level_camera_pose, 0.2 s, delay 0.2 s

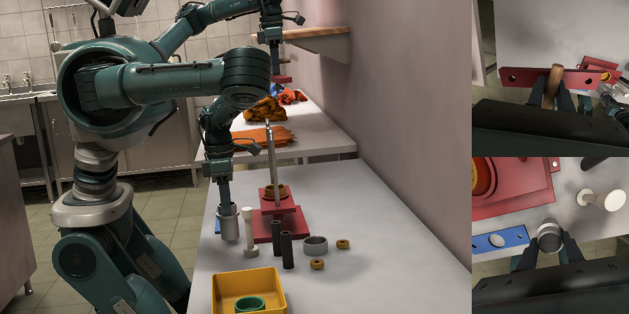R -66 402 1251, 0 100 -1, 1 -1 -100, 43. L 103 127 1630, -1 100 0, 0 0 -100, 22. Base. Camera 496, -2 22 97, 99 11 0
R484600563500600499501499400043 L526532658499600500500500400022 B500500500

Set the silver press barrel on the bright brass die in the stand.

R488581566500600499500499400034 L526531658499600500500500400000
